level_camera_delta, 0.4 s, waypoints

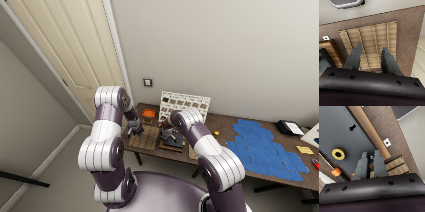R 52 771 389, 0 100 0, -58 0 -81, 15. L -159 702 401, 1 100 0, -85 1 53, 46. Base. Camera 1748, 0 70 71, 100 0 0

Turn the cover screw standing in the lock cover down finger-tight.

R500501500500421500485 L500500500 B500500500
